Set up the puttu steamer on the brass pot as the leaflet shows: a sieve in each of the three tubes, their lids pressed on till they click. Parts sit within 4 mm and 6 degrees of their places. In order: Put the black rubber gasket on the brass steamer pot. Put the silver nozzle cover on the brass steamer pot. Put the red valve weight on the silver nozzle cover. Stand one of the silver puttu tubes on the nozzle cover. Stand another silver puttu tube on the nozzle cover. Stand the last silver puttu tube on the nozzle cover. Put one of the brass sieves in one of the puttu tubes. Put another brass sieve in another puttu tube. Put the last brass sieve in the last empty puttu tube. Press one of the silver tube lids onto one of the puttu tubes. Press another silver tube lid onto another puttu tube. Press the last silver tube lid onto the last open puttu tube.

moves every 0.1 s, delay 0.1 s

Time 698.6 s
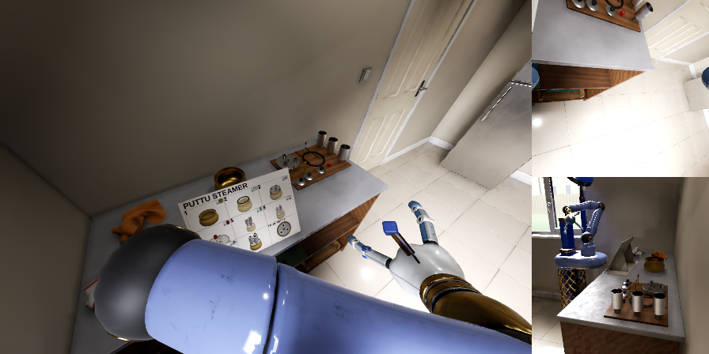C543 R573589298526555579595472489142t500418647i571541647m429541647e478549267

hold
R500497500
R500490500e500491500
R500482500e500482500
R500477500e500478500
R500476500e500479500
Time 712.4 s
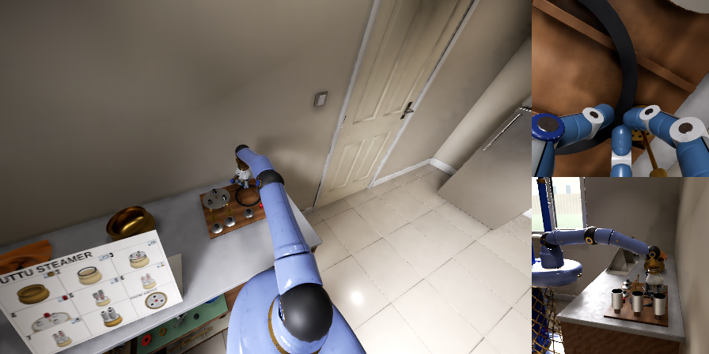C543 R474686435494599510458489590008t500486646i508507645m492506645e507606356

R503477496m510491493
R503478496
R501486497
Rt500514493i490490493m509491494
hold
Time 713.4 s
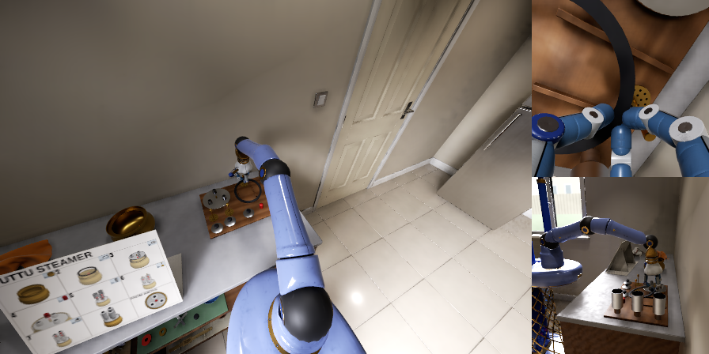C543 R474673434492599514463485592008t500485647i509505645m492505645e511593353

R495485498507508505500
R493482497510510507500
R492481495511511509500
R491482494511512509500t500515492m507490494
R490483494509512509500
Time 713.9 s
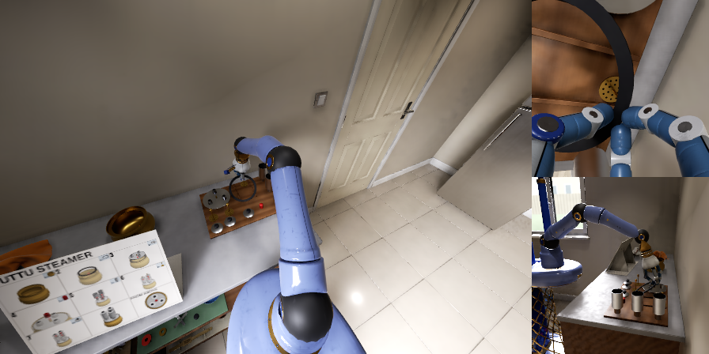C543 R471665433485594530479468592007t500485647i509505645m492505645e516577347

R488484494507512510500t500517491i492490494m506490495
R488487495505511508500t500507497i490496495m509496495
R489489496503510507500i492497495m508497495
R491491497501508506500t500502500i497500499m503500499
R492492496499507505500i498499499m502499499
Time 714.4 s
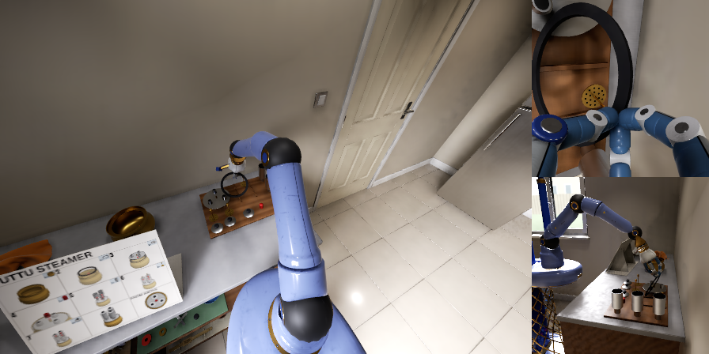C543 R465656431479587546508455589001t500490645i507503644m494503644e513565339

R489490494498510507500i497499499
R484488492497513509500t500503499m503498499
R483488491496514510500
R482488490496514510500i496498498
R482489489495514510500t500503498m504498498
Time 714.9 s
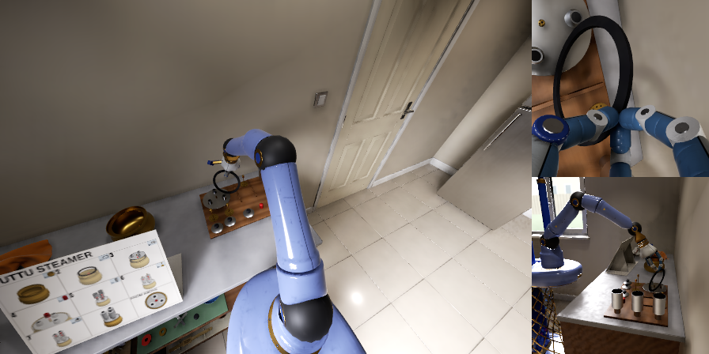C543 R457651427476585546533462586001t500490646i507504645m494504645e510562335

R481489488495514510500
R481490487494514510500
R480492485492514509500t500503499
R479493483491513508500
R479494482491513508500
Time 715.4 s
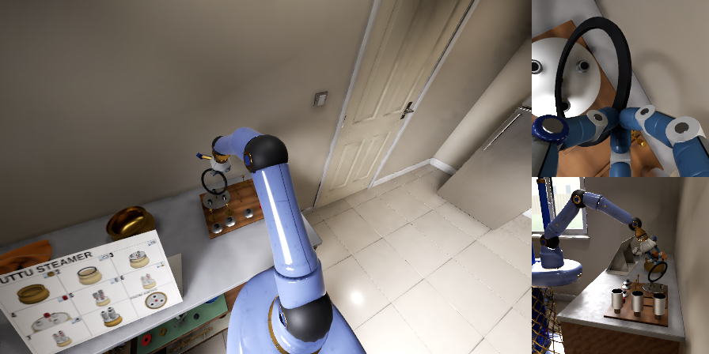C543 R446646420473586543561480577001t500490645i507503645m494504645e504559330

R479497479492514507500
R479500477493513505500e488496490
R483504480496510504500
R490507487498507503500
R496506493
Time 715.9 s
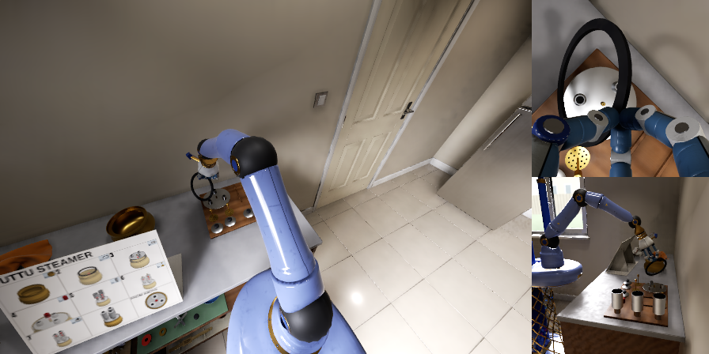C543 R436646409473588539578496563001t500490645i507503645m494504645e498557325

R499502498500501500500
hold
hold
hold
B500503500
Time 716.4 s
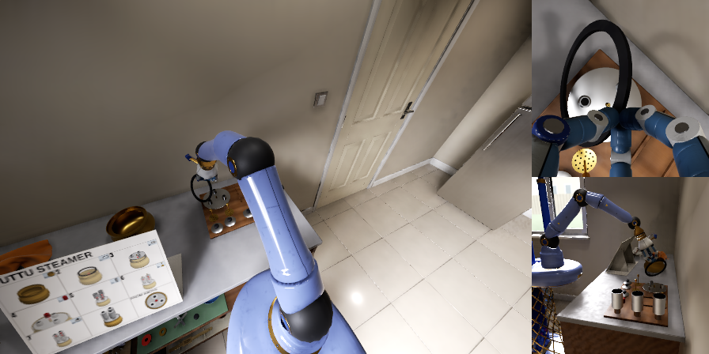C543 R435647408473588540579496561001t500490645i507504645m494504645e497557324

B500510500
R499500499 B500518500
B500524500
B500530500
B500536500
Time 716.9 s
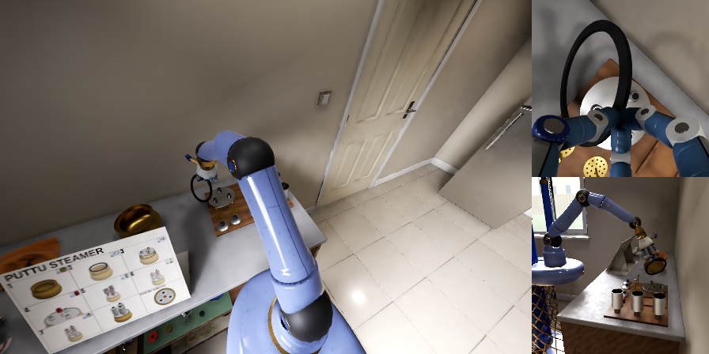C543 R435647408473588540579496561001t500490645i507504645m494504645e498557325

B500542500
B500546500
B500548500
B500550500
B500552499
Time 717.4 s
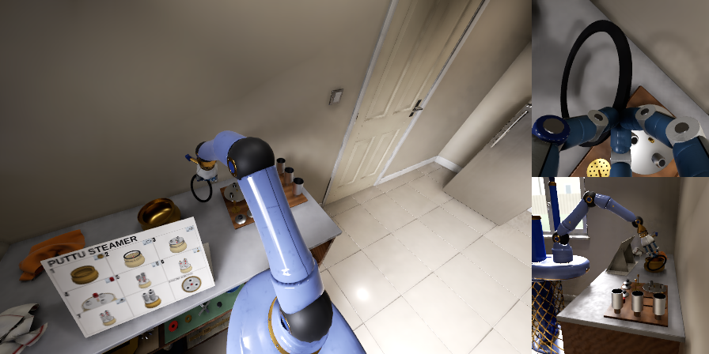C543 R435647408473588540579496561001t500490645i507504645m494504645e499557325

B500552499
B500550500
B500548500
B500545500
B500540500
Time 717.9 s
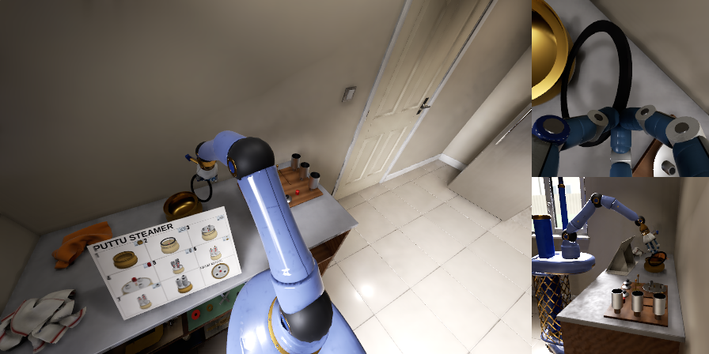C543 R435647408473588540579496561001t500490645i507504645m494504645e496557324

Ri495497498m504497498 B500535500
Rt500504498i494497497 B500530500
Ri495497497 B500523500
Ri496498498 B500516500
Ri495498497m505497497 B500509500
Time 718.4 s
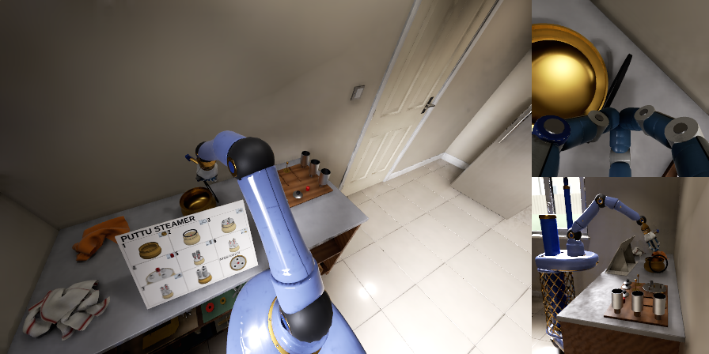C543 R435647408473588540579496561000t500491645i506503645m494503645e498557325

Rt500504498i494497497m506497497
Rt500502502i498500502m501500502
Rm501500502
Rt500503501i497499501m502499501
Rt500503498i496498498m503498498
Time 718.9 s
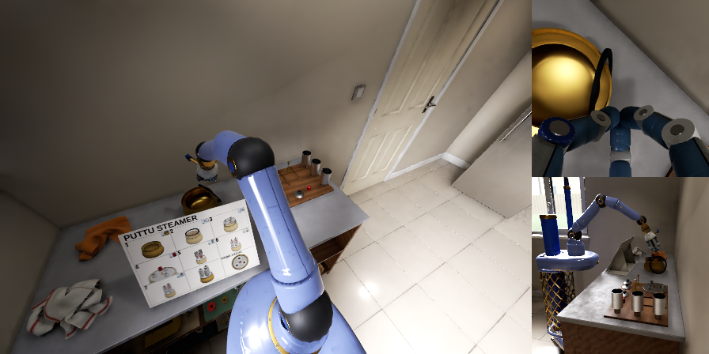C543 R435647408473588540579496561001t500491648i507504648m493504647e497557324

Rt500509496i489494494m511494494
Rt500514493i483490489m516491490
Rt500515492i482490487m518490488
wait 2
R500502500498500498500
R500505500495500496500
R499509502492500494500
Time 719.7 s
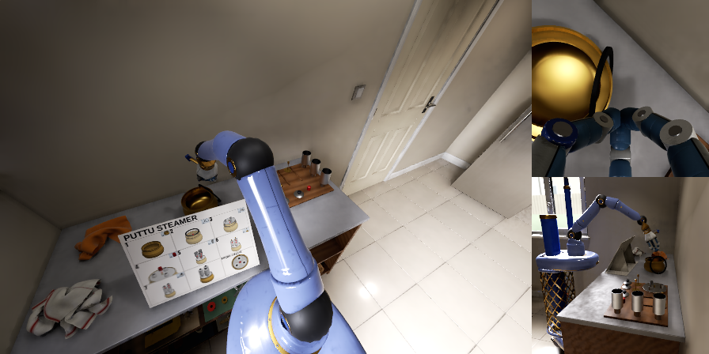C543 R435648408475589538579496561000t500493647i505503647m494503647e496557325

R499513502489500492500
R499514502487501491500
R499514502486501491500
R499514502487500491500
R499514502488500491500
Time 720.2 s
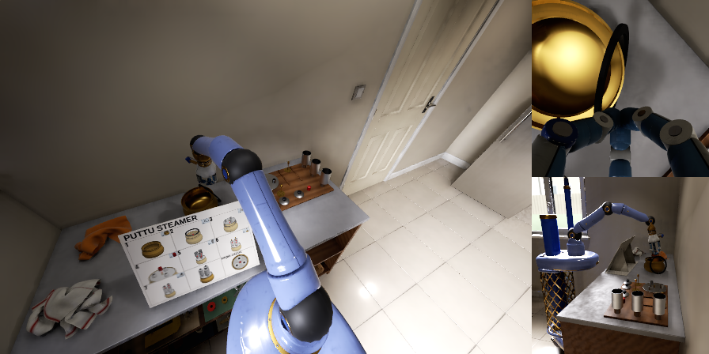C543 R435655408489598517579498562000t500493647i505503647m494503647e490570333

R499513501491500493500
R500511501494500495500
R501506500
R500502500499500499500
hold
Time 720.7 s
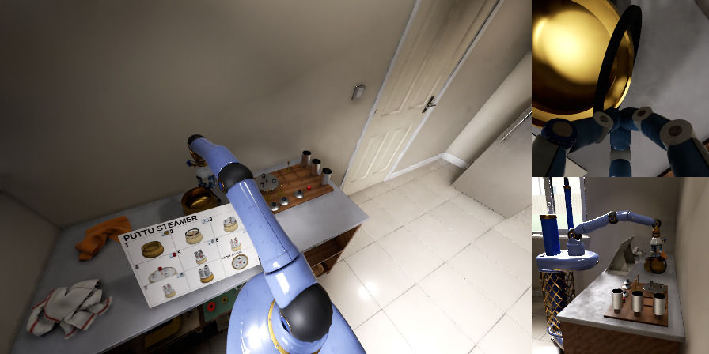C543 R435660408499600504579498562000t500493647i505503647m494503647e483586340

hold
R500493500t500512493i484491489m516491489
R500486500t500511493i485491490m515491490
R499486499500499501500t500504496i493496494m507496494
R498490499501498501500t500490499i507504498m493504498
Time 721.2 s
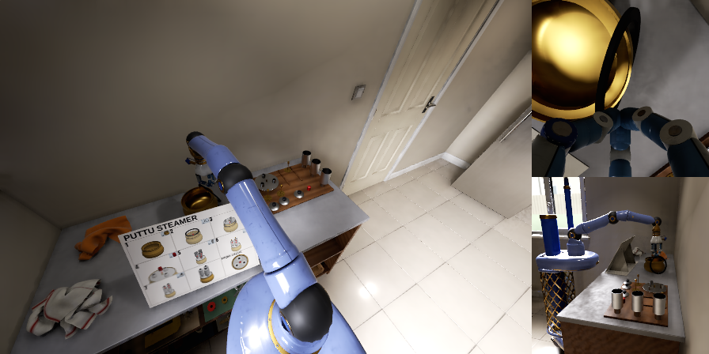C543 R435656408499600504578498562000t500493647i506503647m494503647e483586340

R497495500502496501500t500481500i517510500m483510500
R496498500502494501500t500482501i518511501m482511501
R495500499502493501500t500488501
R495500499502494501500
R495499499502494501500t500498500
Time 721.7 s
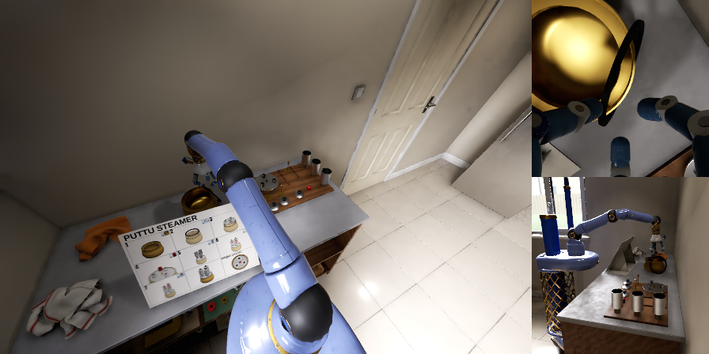C543 R433655408497600507572497569038t500473647i523513647m477513646e483583338

R495500500502493502500
R495500500502494502500
R495500499502494501500
R495500499502494501500
R496500500502494502500
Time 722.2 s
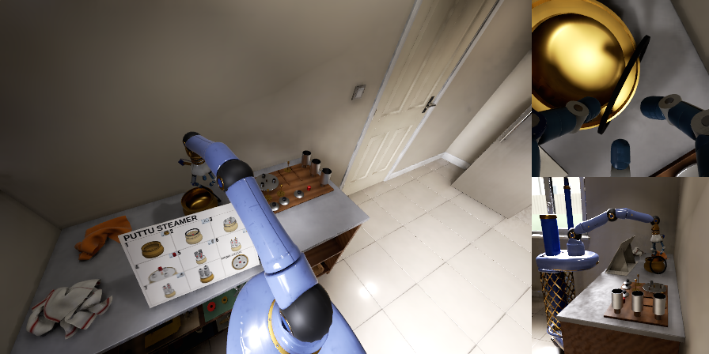C543 R430655408493599510564496577041t500472647i525514647m475514646e484581338

R497505501502495501500
R496510501502496501500
R497515502
R498517502
R498518502
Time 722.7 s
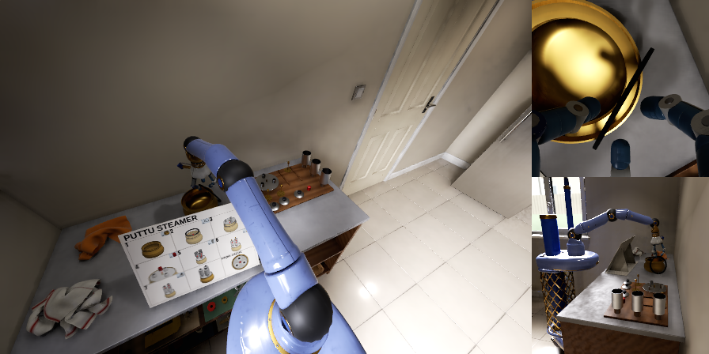C543 R428660409491599512558495581041t500472647i525514647m475514646e484582338

R498517502t500503500i497499500m502499500
R500511501500499500500t500505500i495497500m504498500
R500503501t500505500
R500499500500499500500t500505500i495497500m504498500
R500499500500498500500t500505500i495497500m504498500
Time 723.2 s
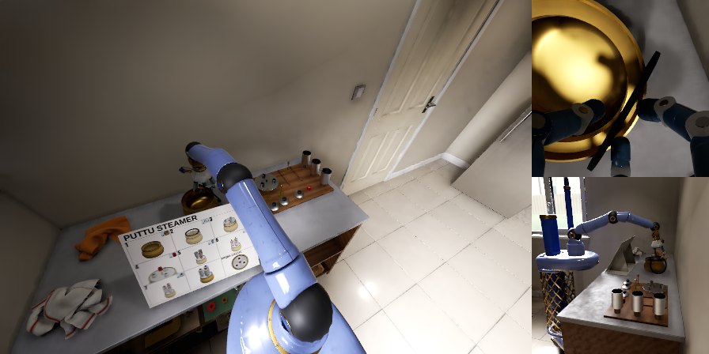C543 R428666409491599512557495582032t500477647i520512647m479513646e483586339

Rt500505500i495497500m504497500
R500500500500499500500t500505500i495497500m504497500
R500500500500499500500t500505500i495497500m504497500
R501499501t500505500i495497500m504498500
R505496505501501501500t500505500i495497500m504498500
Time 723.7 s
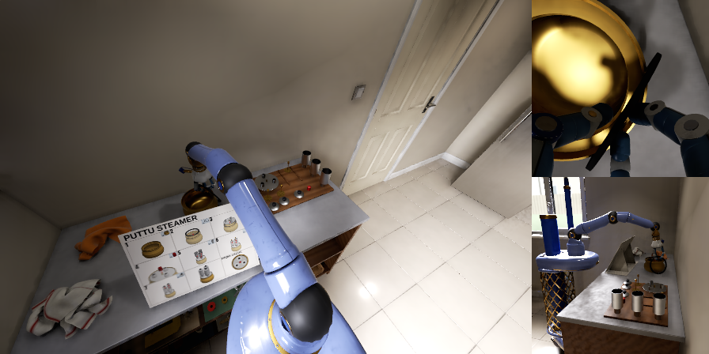C543 R428666409490599512555495583017t500485647i513508647m484509647e483586339

R509493509502502501500t500505500i495497500m504498500
R511490511503503502500t500505500i495497500m504498500
R511489512504502502500t500505500i495497500m504497500
R511486513504501502500t500505500i495497499m504497500
R510482512504501502500t500500499m505497500
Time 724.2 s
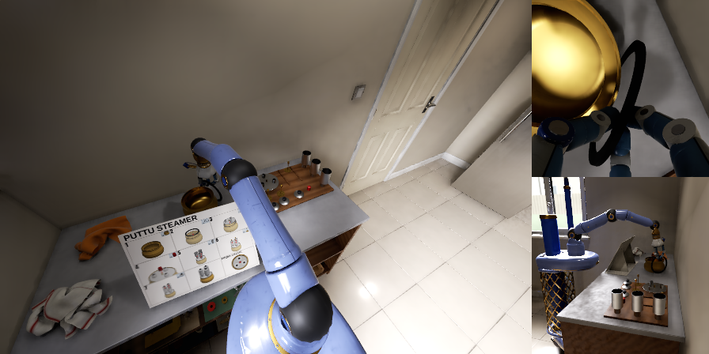C543 R432661415488598517558493581004t500491647i507505648m489506647e486582340

R507475507503501502500t500499499m505497499
R503467503503501502500m506497499
R501463500503500501500t500505498i494496496m504498497
R500463499503500501500t500509497i490494494m507496495
R498466496502500502500t500510496i489494493m508496494
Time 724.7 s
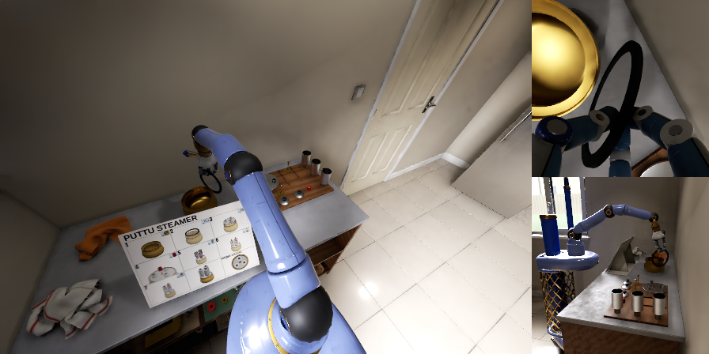C543 R435645418485596523559490580000t500491647i506503647m493504647e490575337

R496470493i490494494
R493481490
R491491488499500500500t500507497
R490497486498500500500
R491499487498500499500
